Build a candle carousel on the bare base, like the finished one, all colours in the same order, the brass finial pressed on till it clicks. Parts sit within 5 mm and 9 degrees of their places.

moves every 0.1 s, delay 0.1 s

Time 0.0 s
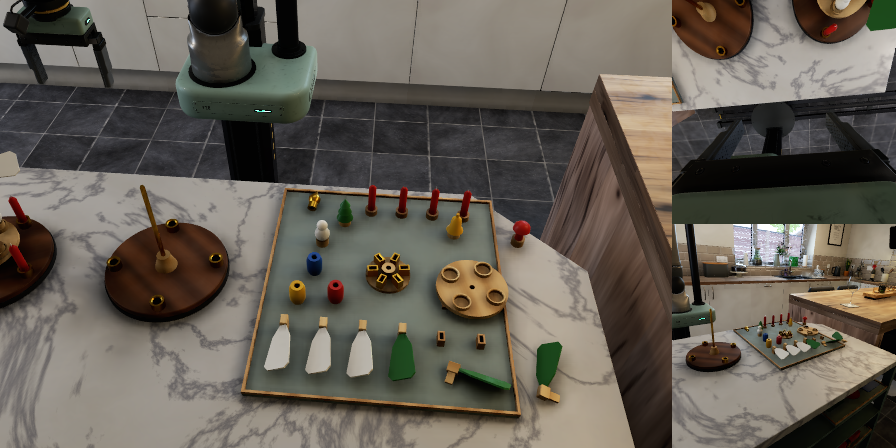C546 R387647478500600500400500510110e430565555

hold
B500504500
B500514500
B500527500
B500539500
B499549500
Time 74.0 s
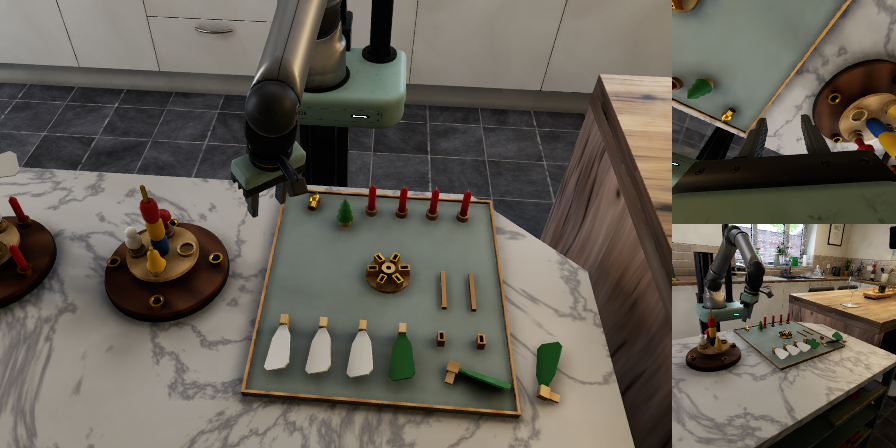C546 R477682438487598517420500440044e503586509

R547508523503497502500
R544508522502498501500
R541509521502498501500
R534511518
R523512513501499501500
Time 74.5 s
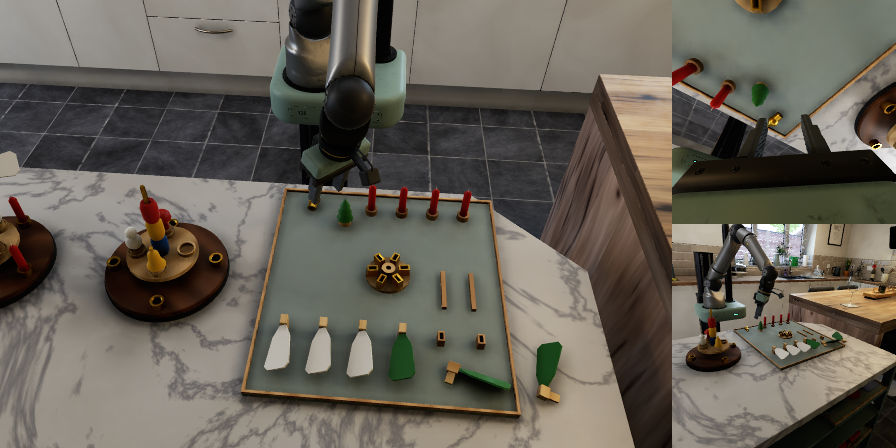C546 R501687450483596521423500437044e512583515

R512509508
R505504503
hold
hold
R500506500
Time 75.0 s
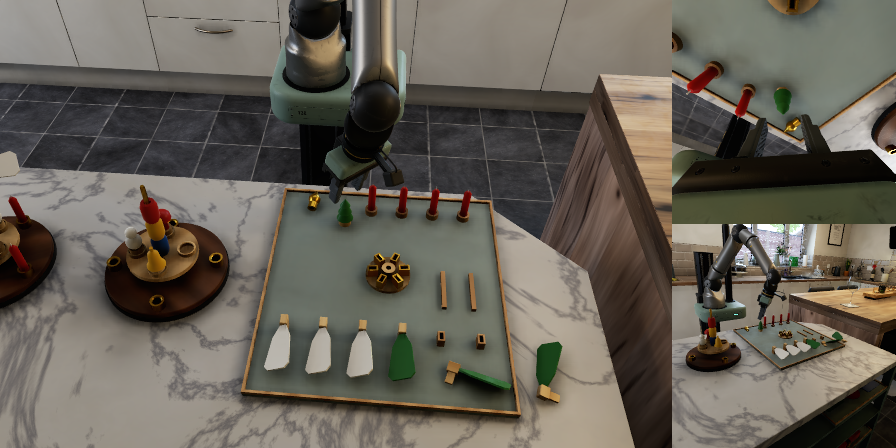C546 R506690453482596521423500436044e514583516

R500513500
R500521500
R501526500
R501526500
R500523500
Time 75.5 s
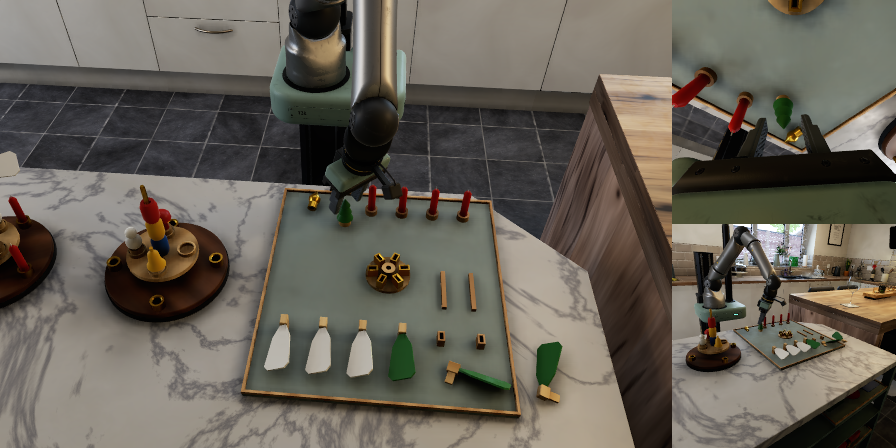C546 R506700453482596521423500436044e516588511

R499517500e505508493
R500511500e504506496
R501505500e502503498
hold
hold
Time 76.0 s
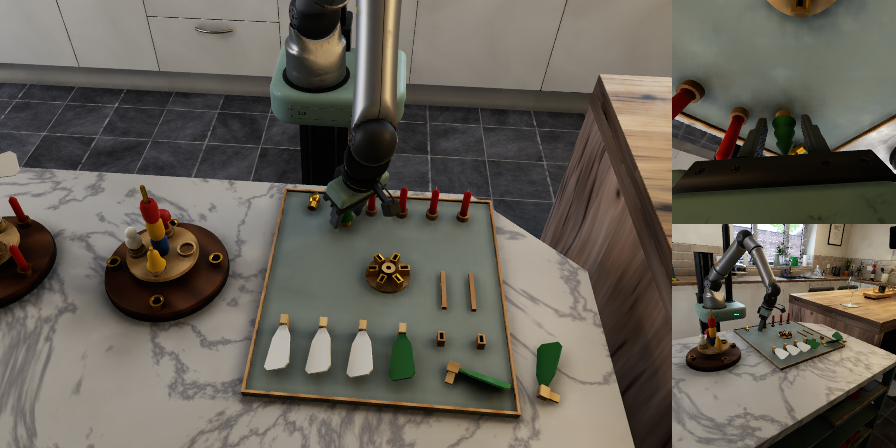C546 R506706453482596521423500436044e517590508

hold
R500500500500500500460
R500500500500500500460
R500500500500500500469
hold
R499495500
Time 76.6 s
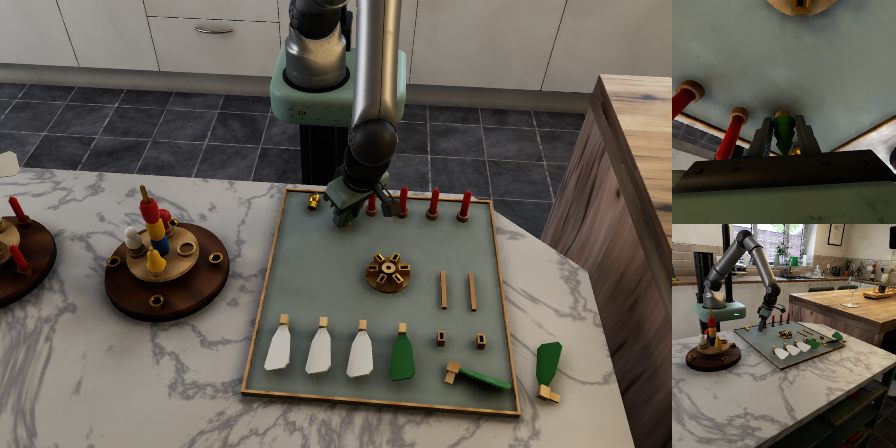C546 R506707453482596521423500436030e517590508

R498485500
R492478497500498500500
R484476492500496500500
R473478488500494500500
R464480484500493500500
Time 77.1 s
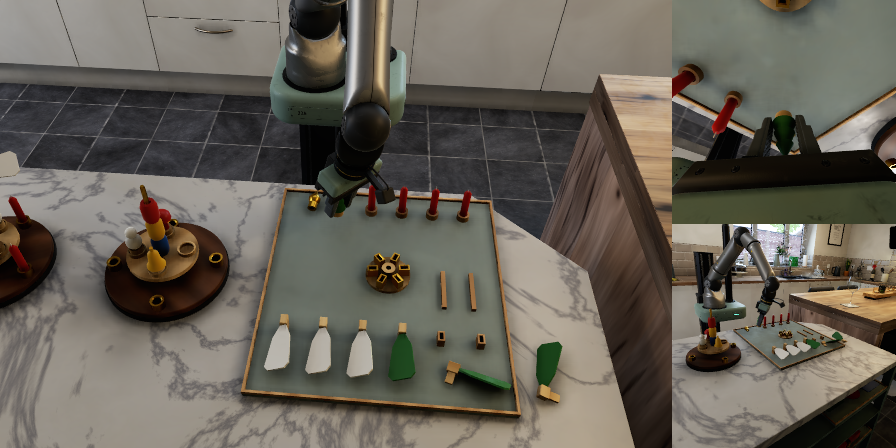C546 R499696450481596520427500432030e512586511

R458484482500493500500
R455488481500493500500
R453491480500493500500
R453493480500493500500
R454494480500493500500e483509487
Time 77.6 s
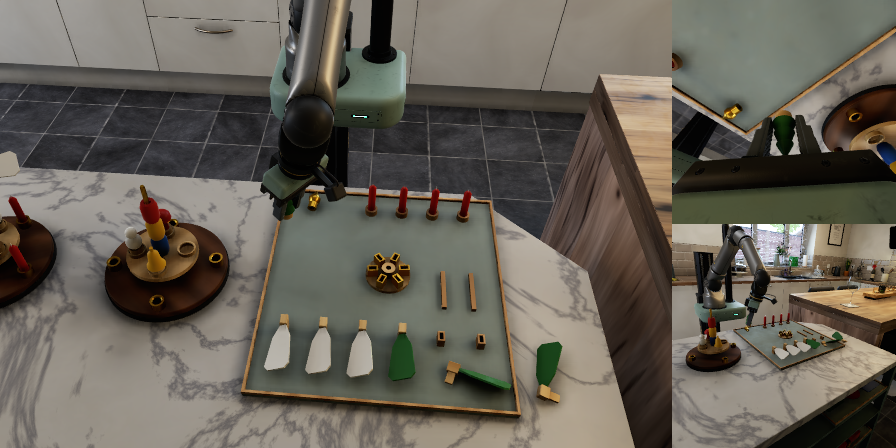C546 R474689439479596518437501423030e501588506

R454494480500493500500
R453496479500492501500
R452497480500492501500
R455499481499493500500
R458501482499494500500
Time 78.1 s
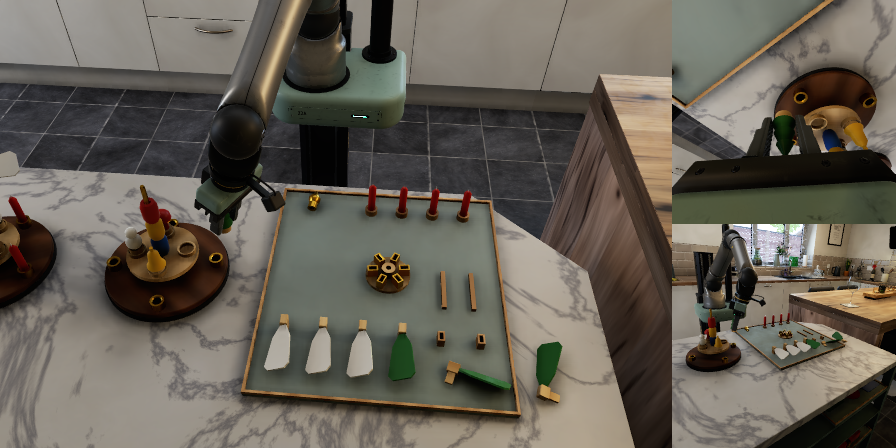C546 R448687428477596515448501414030e489595498

R465504486500495500500
R475508491500497500500
R486507496
hold
R500500500
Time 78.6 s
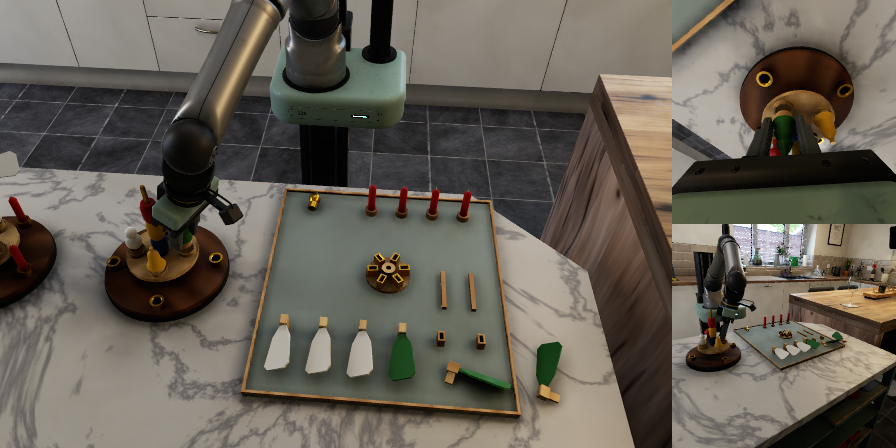C546 R436690424476596514453501412030e482601494

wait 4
R501501500
hold
hold
hold
R500502500499499500500
R500505500
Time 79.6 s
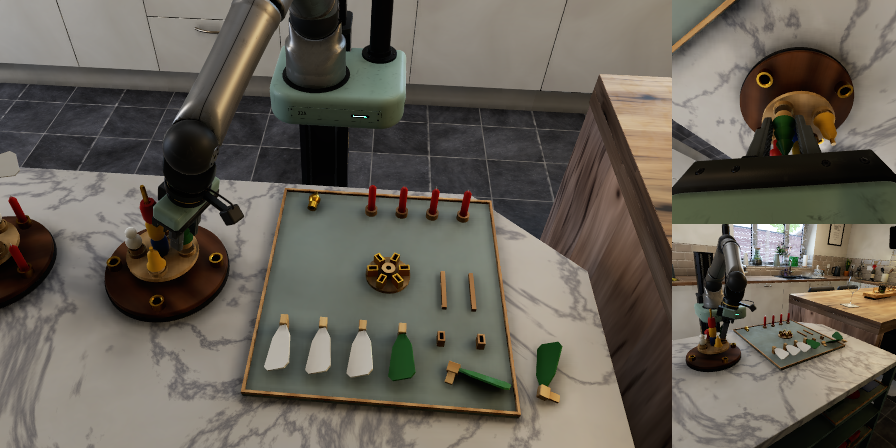C546 R436690424476596513453500412030e482600494

R500507500499500501500
R500508499
R500507499
R500505500
hold
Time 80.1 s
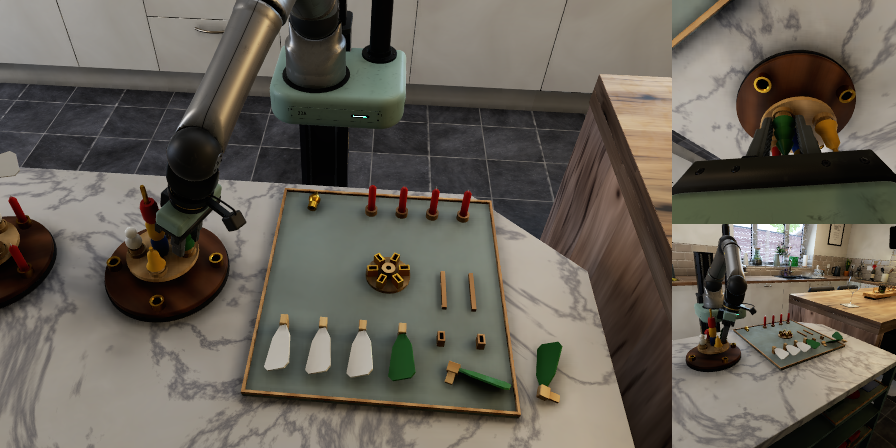C546 R436694423475596512453499412030e483601493

hold
hold
R500500500500500500520
hold
hold
hold
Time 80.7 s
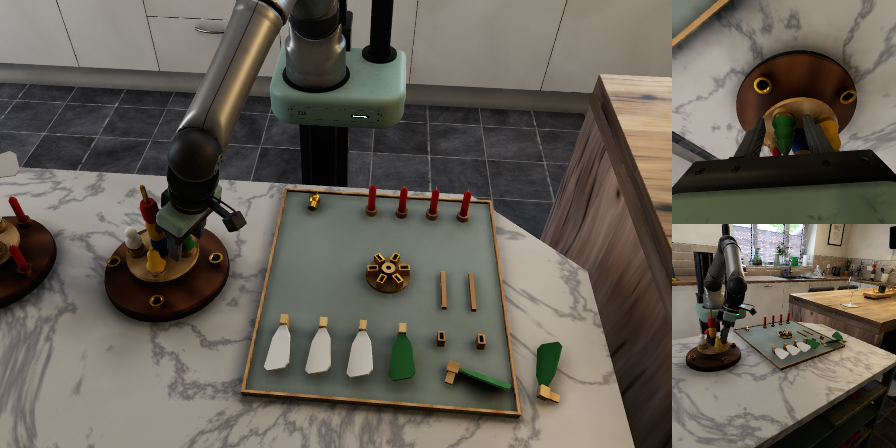C546 R436694424475596512453499412050e483601493

R500496500
R500488500
R500478501
R500471500
R505471502
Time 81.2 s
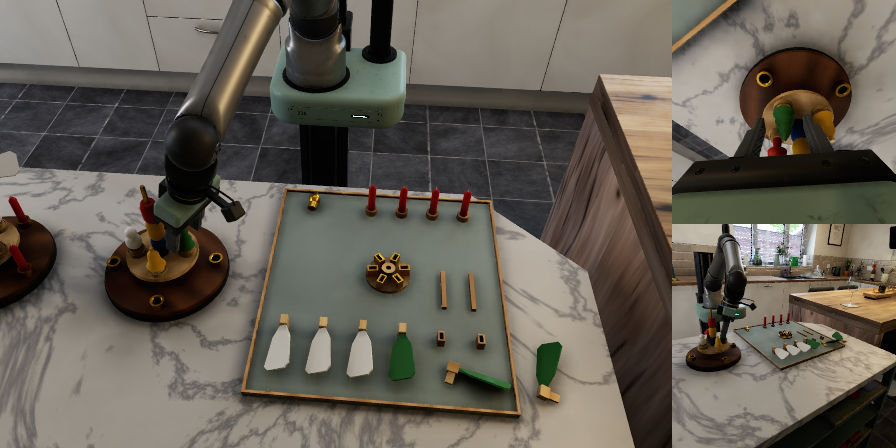C546 R436685424475596512453499412050e483598496

R513479506500502499500
R525486512500506498500e515486512
R538491517499510497500
R547496521498514497500
R549499523497516496500
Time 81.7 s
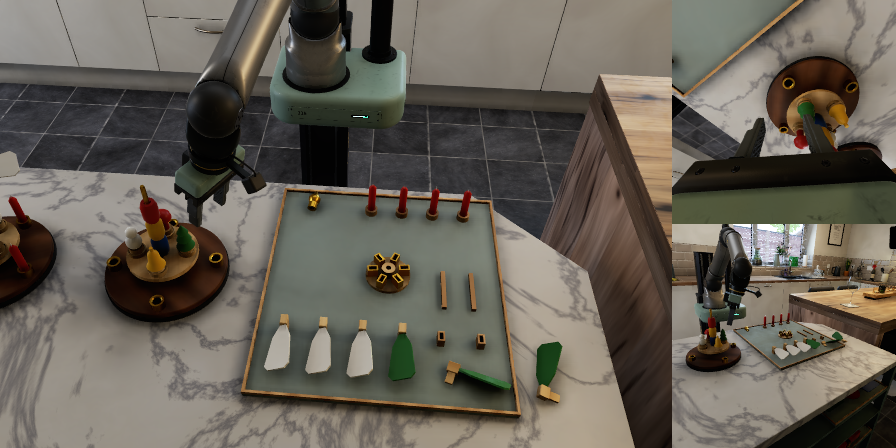C546 R453678431481597513441499420050e491589504

R549501522497516496500
R549502522497516496500
R549503521497517496500
R549503521497517496500
R549504521496516497500
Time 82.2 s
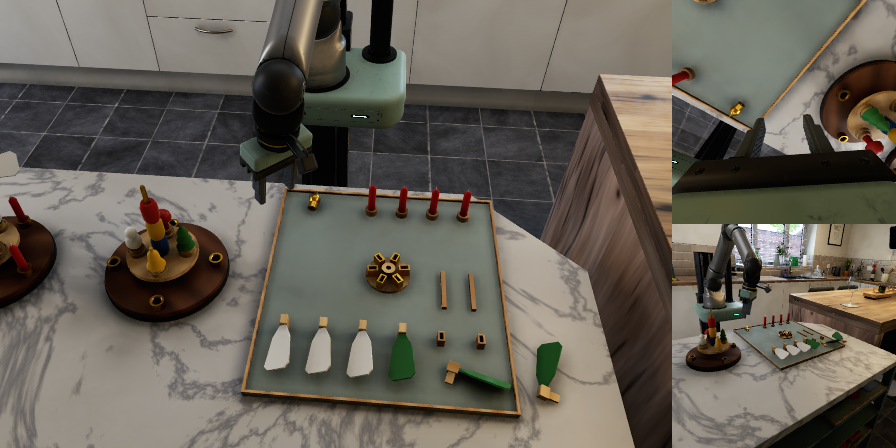C546 R480679443492599511418499443050e500580516

R549505522496516497500
R548505522496516497500
R548506521496516497500e515491521
R547507520496516498500
R544509518496516498500
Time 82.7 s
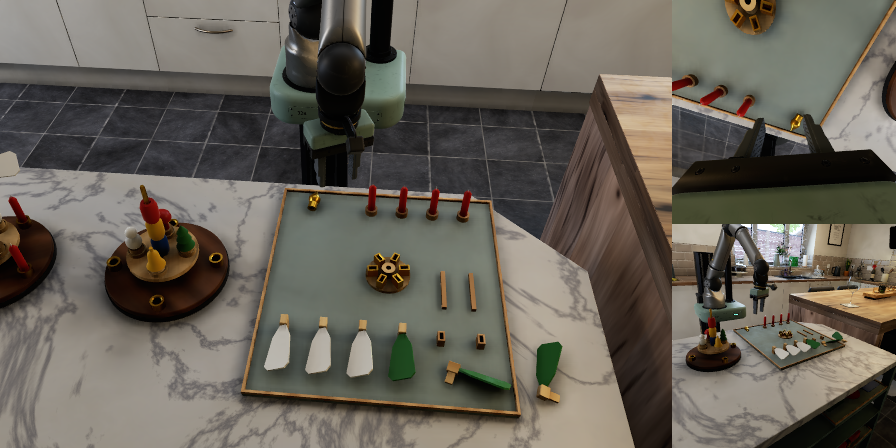C546 R508682455499600504404500470050e508574529

R535510515496513499500
R525511511498507499500
R514509507
R505504502
R501500500500500500500
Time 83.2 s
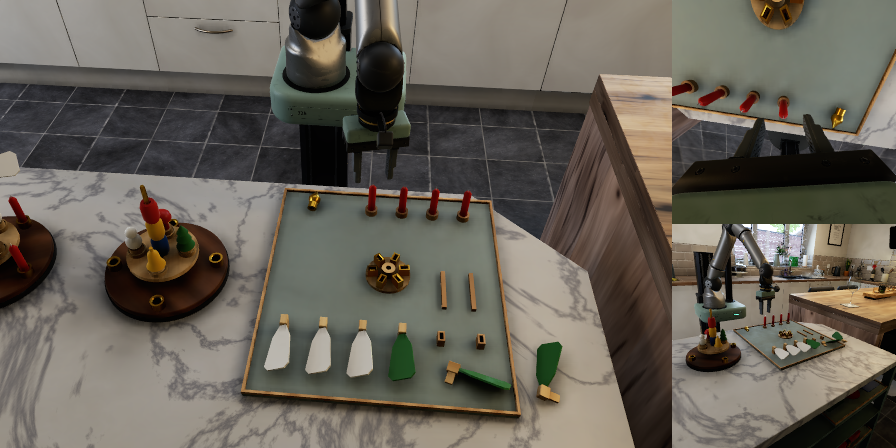C546 R519687460500600500401500483050e511573532

R500500500
hold
R500500500500500500477
hold
hold
hold
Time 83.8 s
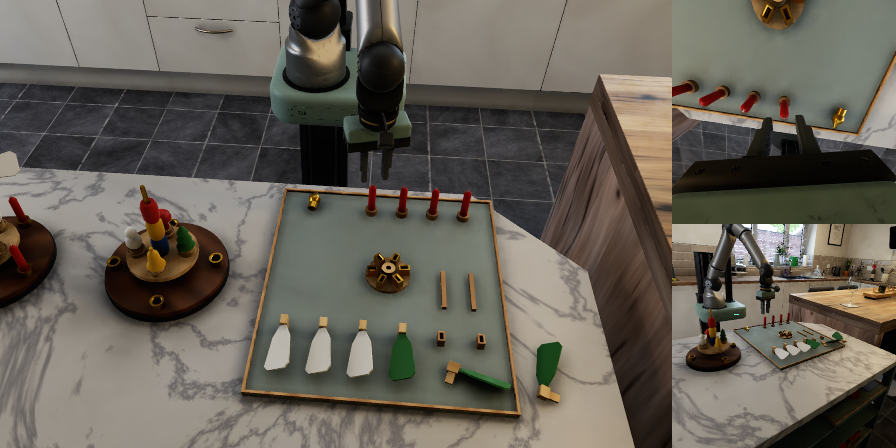C546 R519687460500600500401500483027e511573532

R500502500
R499506500
R499511500
R500516500
R500518499
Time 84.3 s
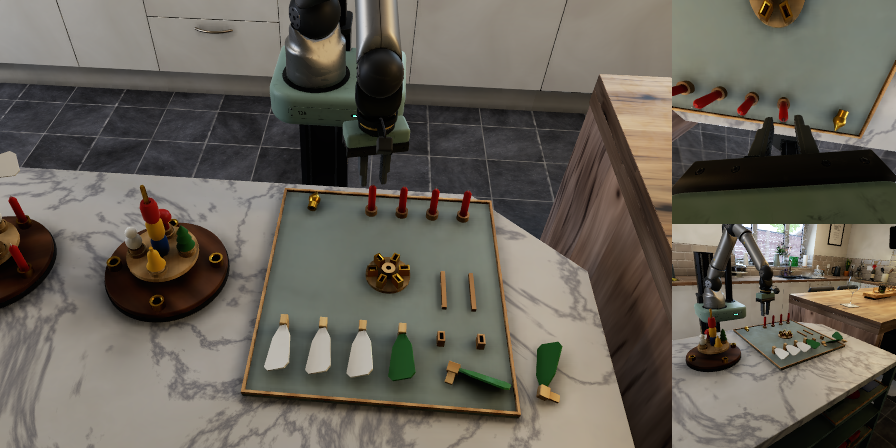C546 R519692460500600500401500483027e512575529

R500516499
R500513500
R500509501
R500505500
hold
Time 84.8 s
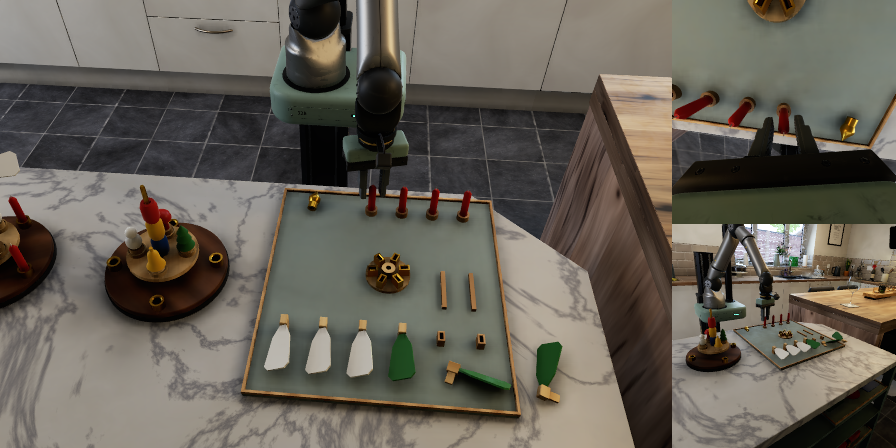C546 R519698460500600500401500483027e514577526

R500501500
hold
hold
R500500500500500500473
hold
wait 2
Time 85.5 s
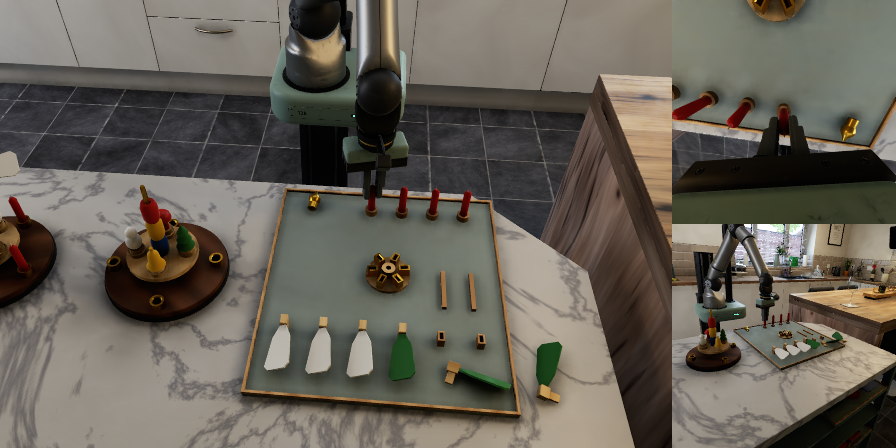C546 R519698460500600500401500483012e514577525

R500495500
R500488500
R493483499
R482481496500501500500
R469481494
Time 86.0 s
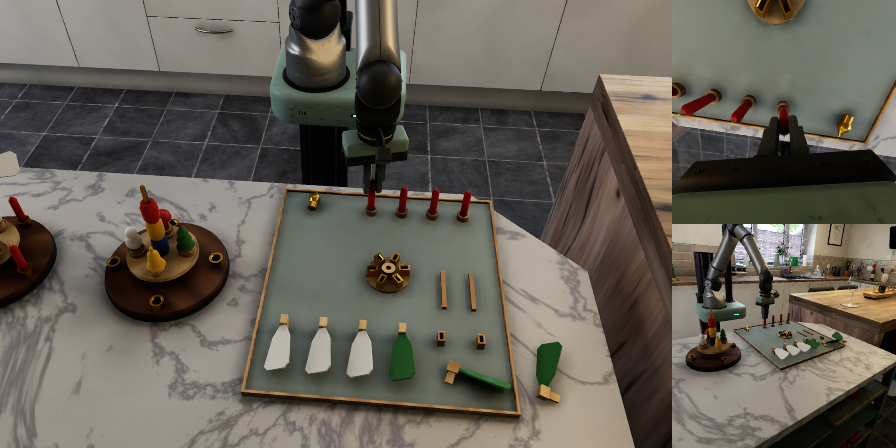C546 R517693460500600500401500483012e511575529

R459481492500501500500
R452483491500501500500
R449485490500501500500
R448486490500502500500e487500496
R449486490
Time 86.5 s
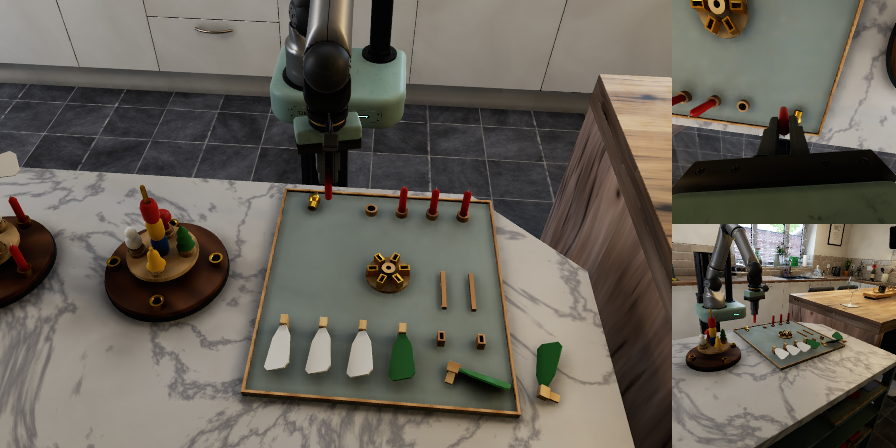C546 R492683455501600500401501485012e502573529

R450487490500501501500
R448487489500502501500
R449487489
R449488489500501500500
R449488489500501500500
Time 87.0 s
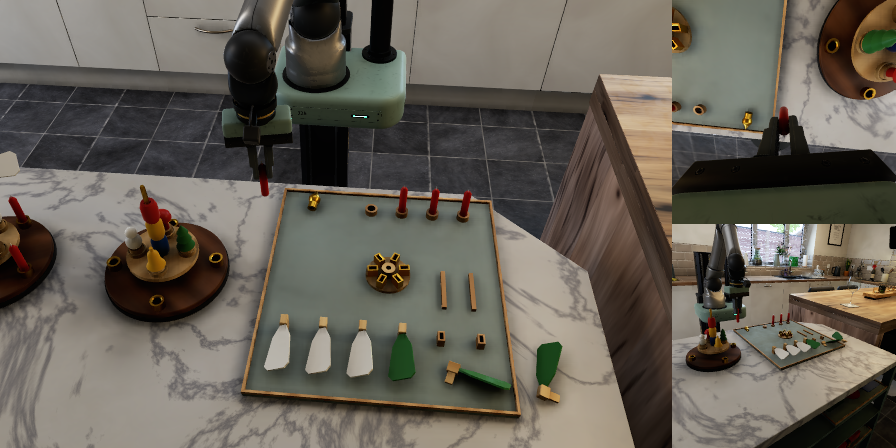C546 R464675449500600500401500488012e493575523

R449488489500502500500
R449488489
R449489489500501500500
R451491488500501500500
R453495486499502501500e480518479
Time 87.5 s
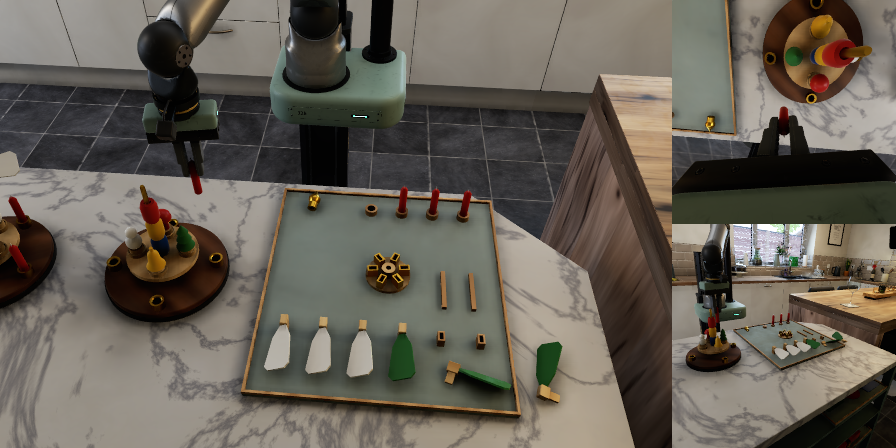C546 R435669443501600500400501491012e481582513

R457501484e480521477
R462507483500501500500
R465515481500501500500
R469522478
R474527477499502500500
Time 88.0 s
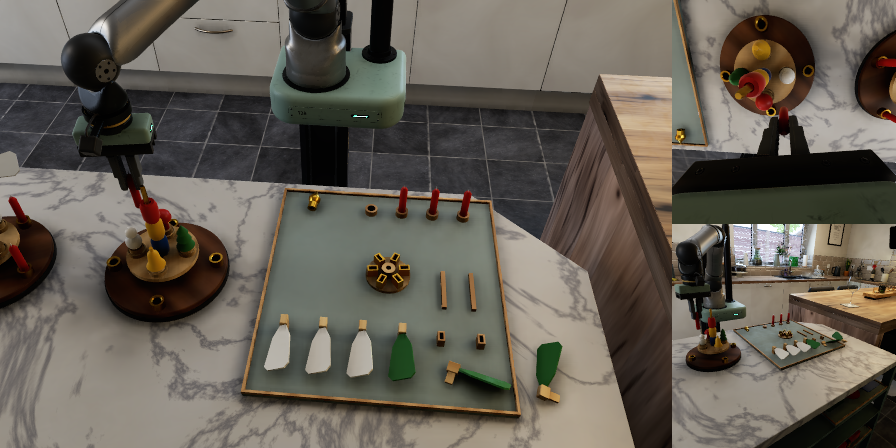C546 R413673433500600500400500493012e468597500

R478532476
R484531479500501500500
R490525484500501501500
R495515491
R498506496
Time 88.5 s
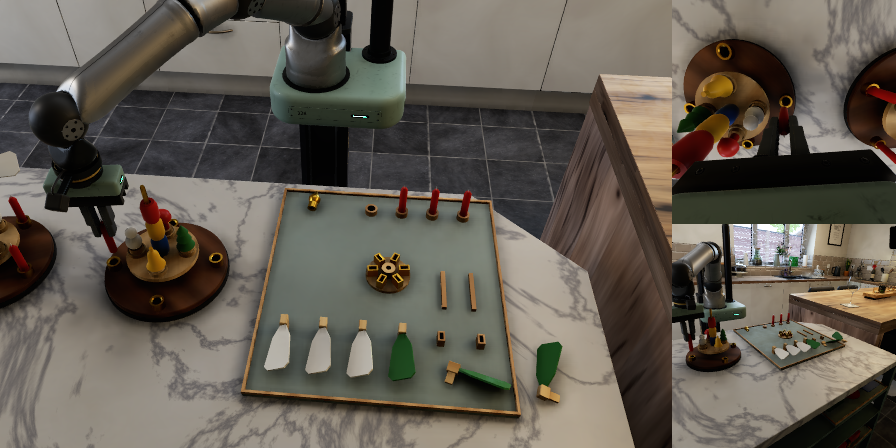C546 R403688423500600500400500495012e459613492

hold
hold
hold
R501503500
R501507500501500500500
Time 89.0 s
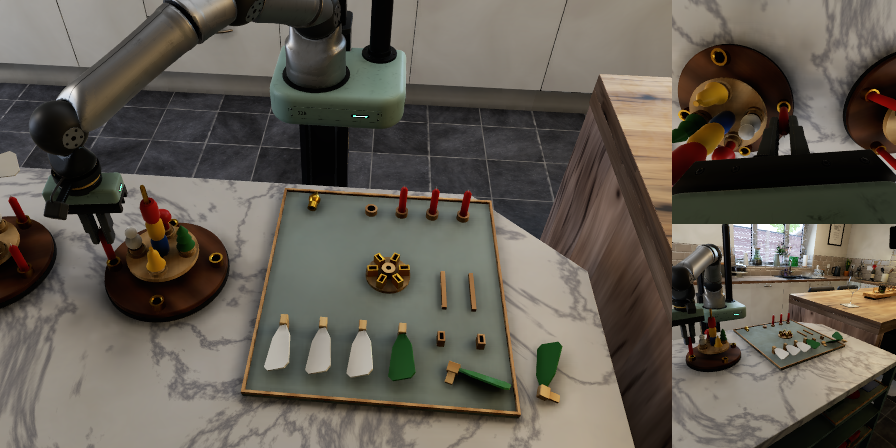C546 R403689422500600500400500495012e459613491

R501509500
R500509500
R500508500
R500508500
R500506500
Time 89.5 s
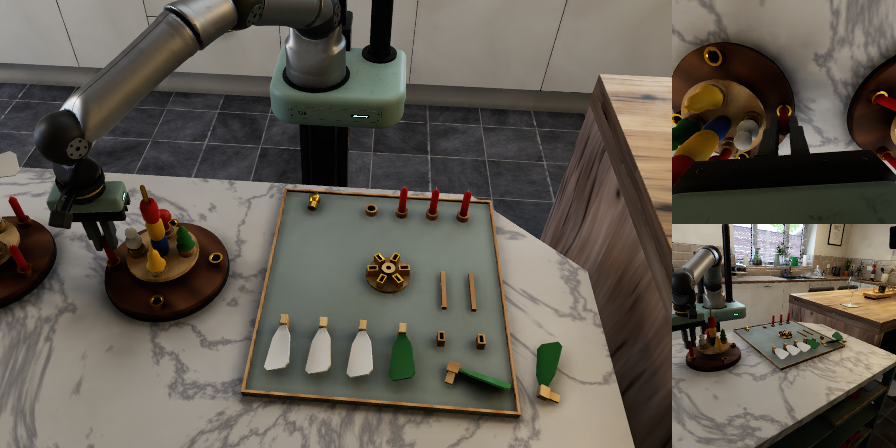C546 R403694422500600501400500495012e459615490

R500505500
hold
hold
R500501500500500500510
hold
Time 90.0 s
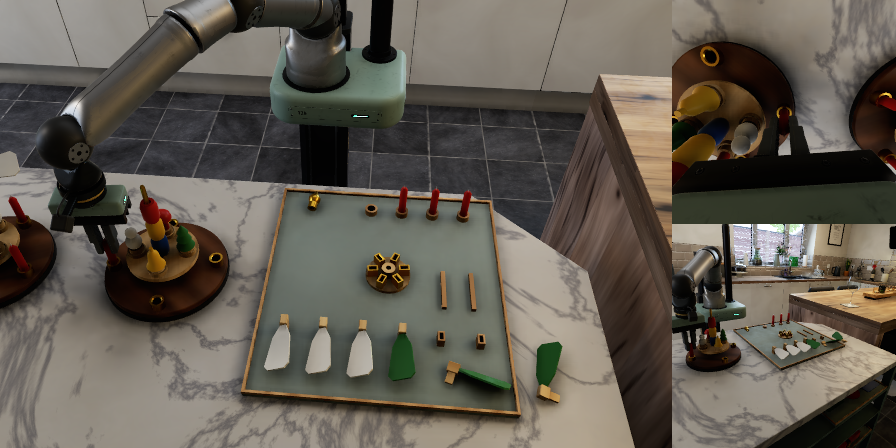C546 R403695422500600501400500495022e459615490

R500499500
R500491500
R500481500
R501471501
R503464503
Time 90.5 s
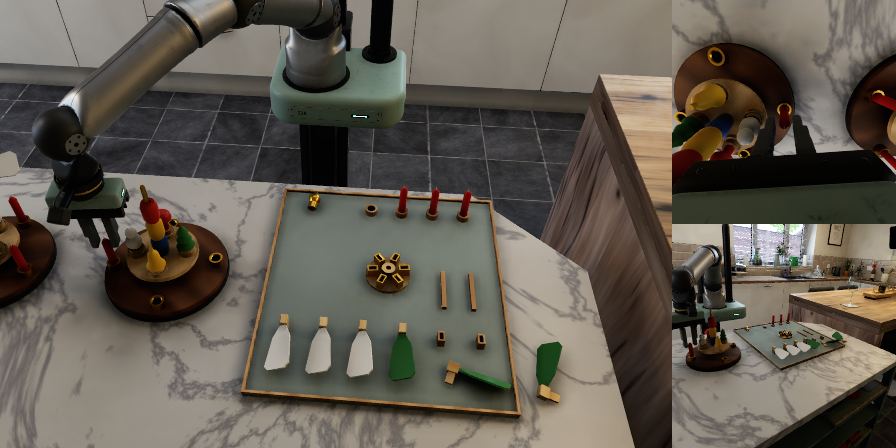C546 R404687422500600501400500495022e459613492

R508464506
R514467509500501500500
R521471514e522472513
R527474520500502500500
R533479525
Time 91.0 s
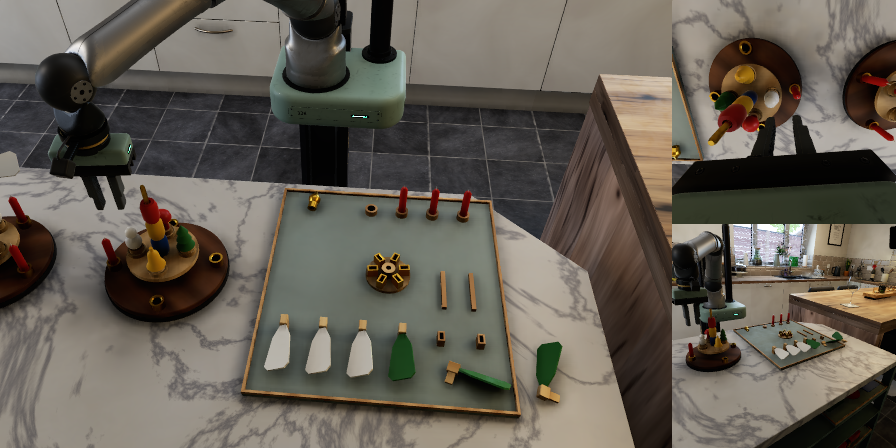C546 R413670429500600500400500497022e469598499

R537484528
R541489530501501499500
R543493531501502499500
R543497531500502500500
R544499530
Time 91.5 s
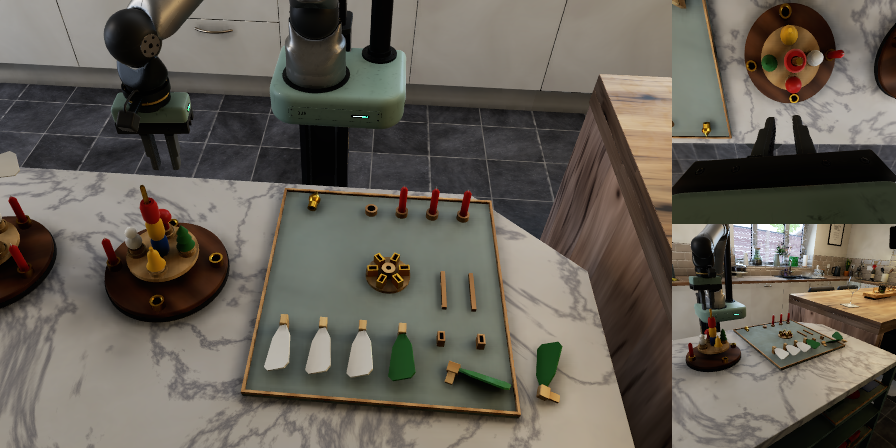C546 R436664445500600500400500500022e484579517

R545501529501501500500
R546502526
R548503523500502499500
R549504521
R550506518500501500500
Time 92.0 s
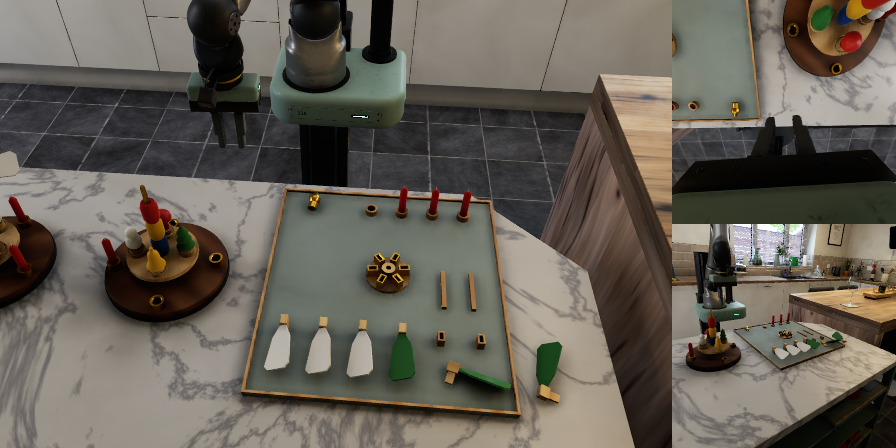C546 R462666459500600500400500503022e492569536

R550507514500501500500
R551509509501501500500
R552510506501502499500
R552511502
R551512499500501500500e517502496
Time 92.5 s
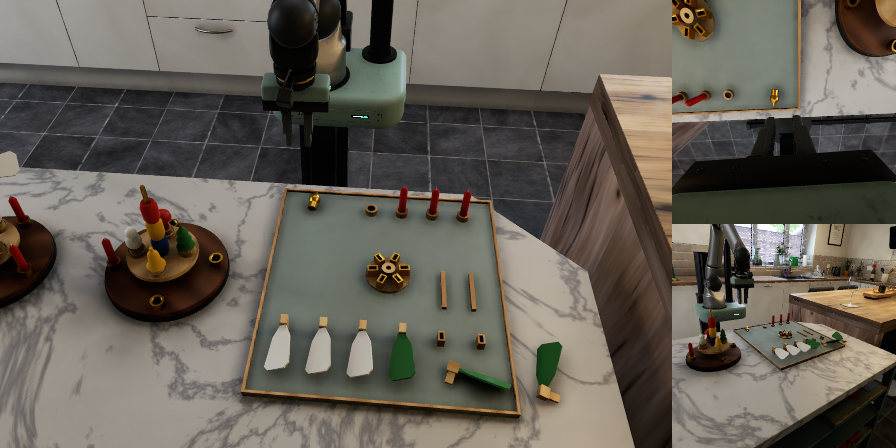C546 R491671464500600500400500505022e497567543

R551514495500501500500
R552515493
R550515493500502499500
R550516493
R547517494499501500500
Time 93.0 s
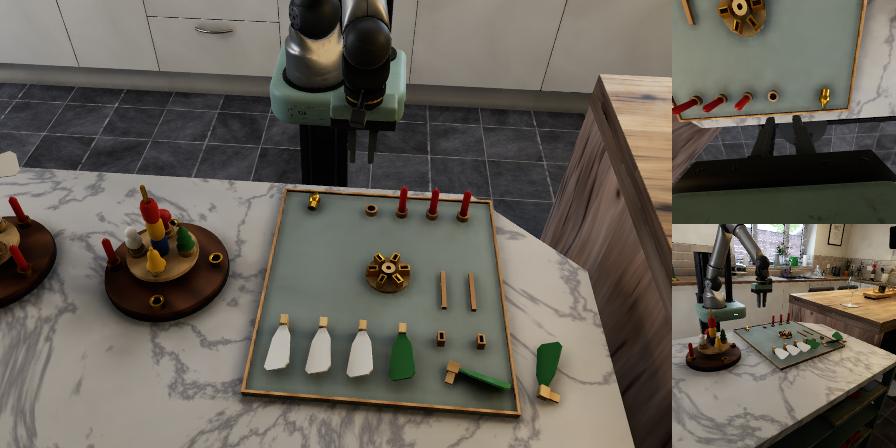C546 R519679461500600501400500508022e509571536

R543517494499501500500
R532516496
R520514497
R510508499
hold
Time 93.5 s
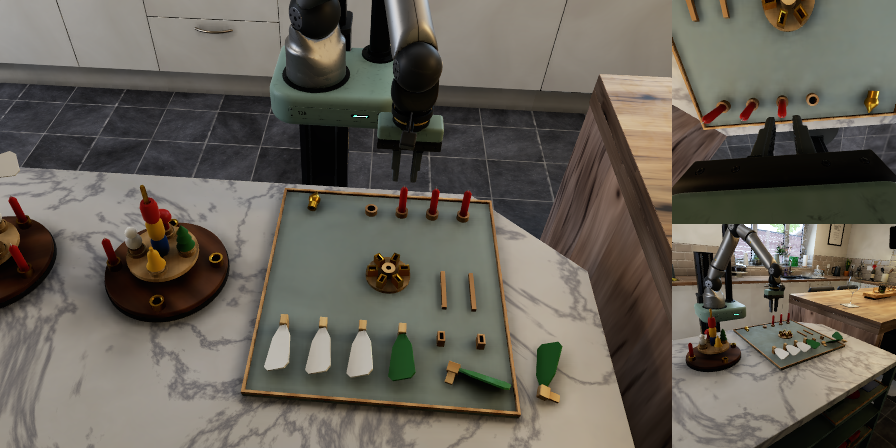C546 R534687459500600500400500509022e517576530

hold
hold
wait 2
R499500500
hold
hold
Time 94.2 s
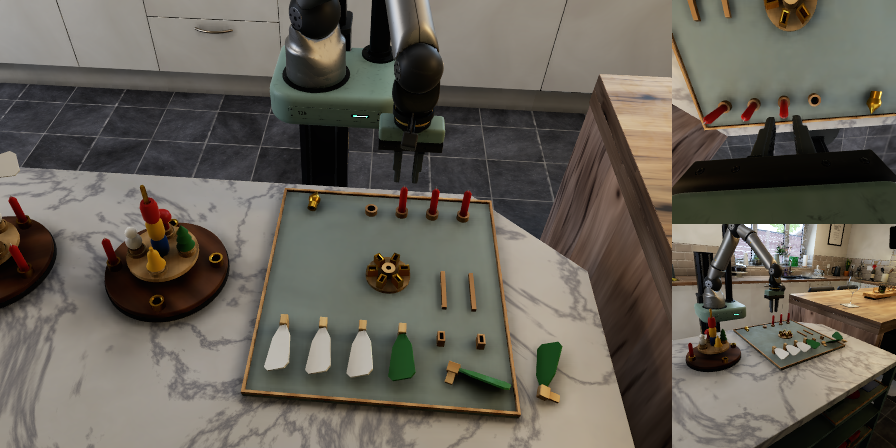C546 R534687459500600500400500509022e517575531

hold
R500504499500501500504
R500509499
R500514499
R500517500
R500517500
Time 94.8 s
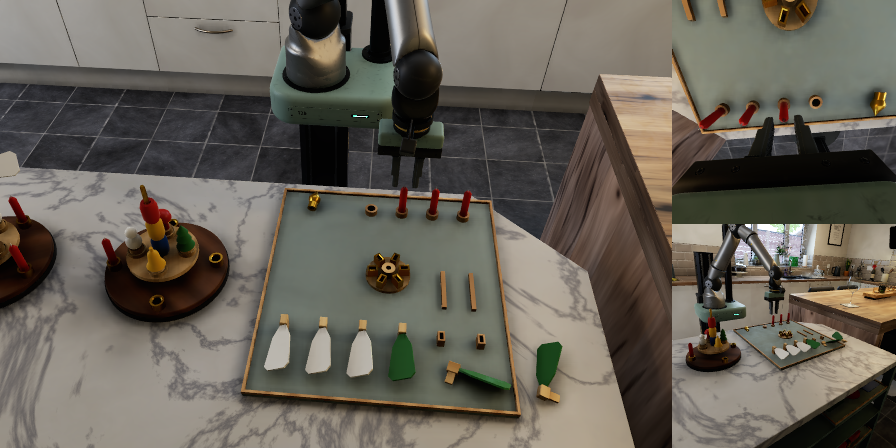C546 R534691458500600500400500510026e518577528

R500515500
R500511500
R500508500
hold
hold
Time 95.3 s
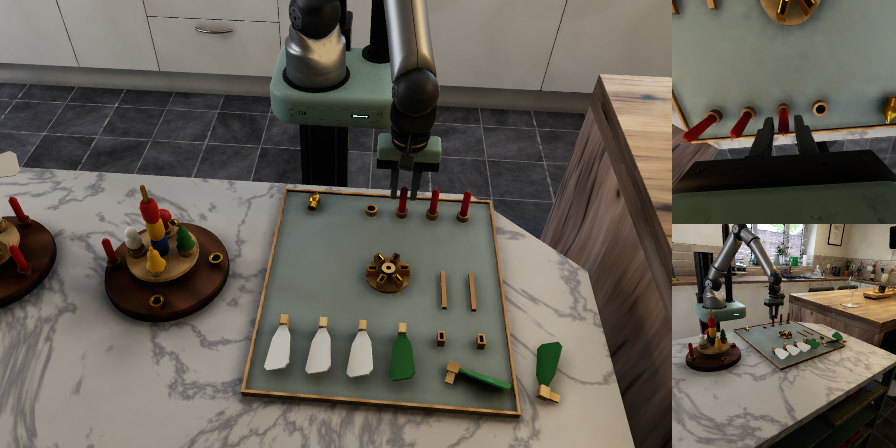C546 R534698458500600500400500510026e520579525

hold
R500500500501500500474
hold
hold
hold
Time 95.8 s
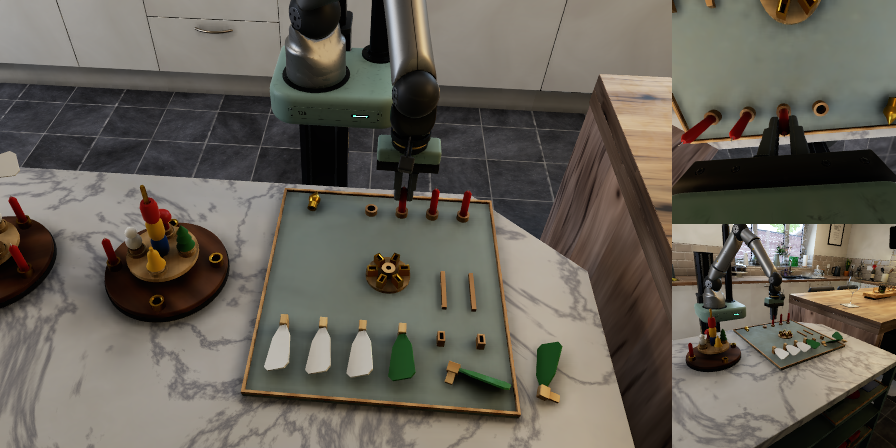C546 R534698458500600501400500510012e520580525

R500496500
R500488500
R494484499
R484486498500501500500e493494508
R472489497e490494506
R460491496500501500500
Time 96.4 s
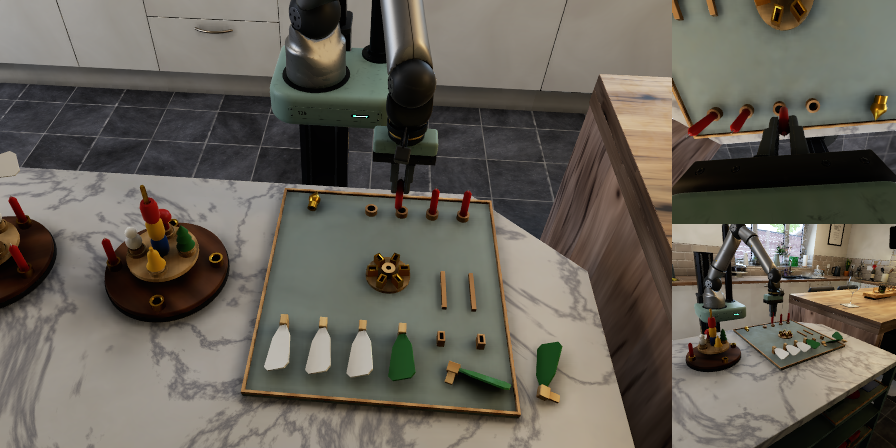C546 R529692458500600500401500510012e516577528

R452492494500502500500
R450493494500502500500
R450495494
R449495494500501500500
R449496494500502501500
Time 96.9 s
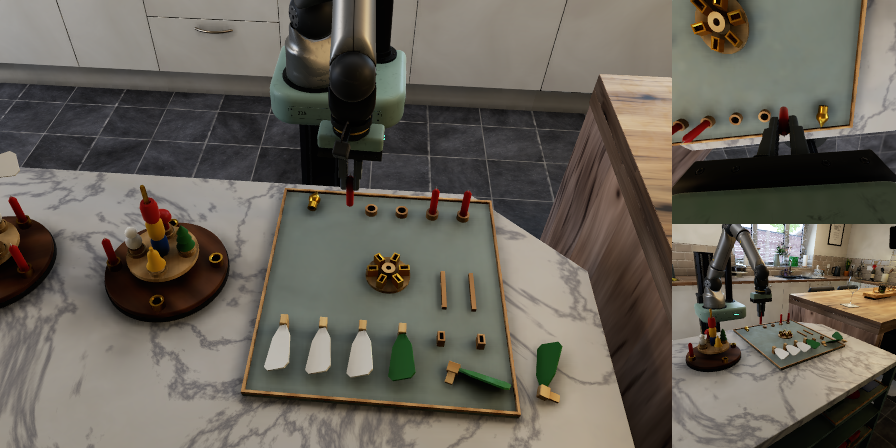C546 R503688455501600500401500513012e505575527

R449496494500502501500
R449497494500502500500
R449497494
R450497494500502501500
R450498494500502501500
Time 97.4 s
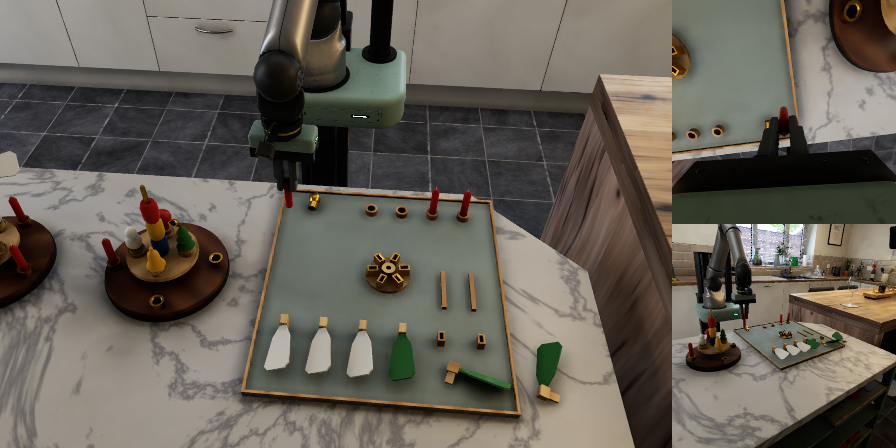C546 R474686452500600500401500516012e496576522

R449499494e485508486
R448499493499501500500
R449499493500502500500
R449500494500502500500
R451501494
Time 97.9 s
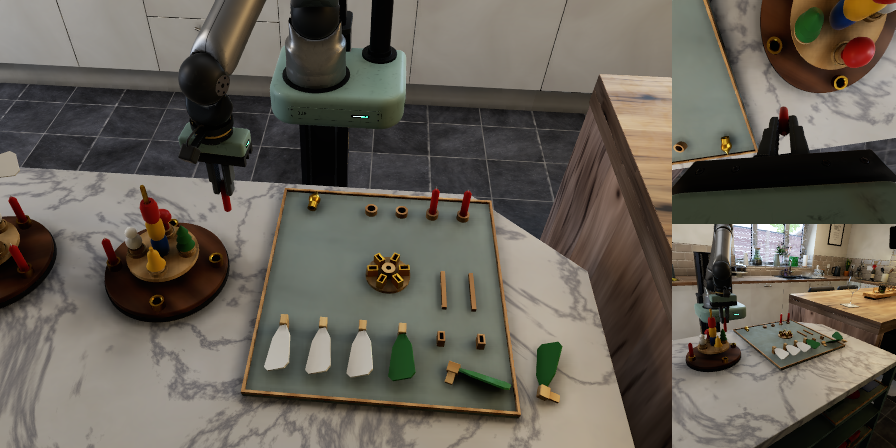C546 R445685448500600500402500519012e485581514

R454503495500502501500
R462506496
R474508497
R485506498499500500500
hold
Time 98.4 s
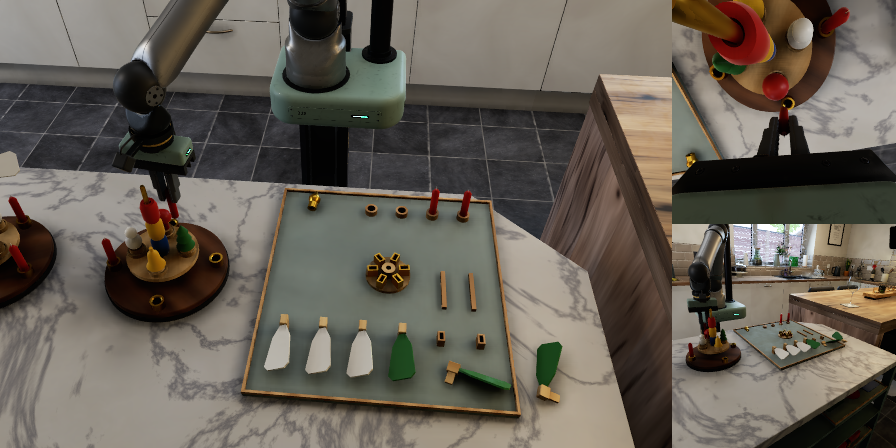C546 R425688446500600501402500521012e476587508

hold
R501500500
hold
R500502499501500500500
R501504498
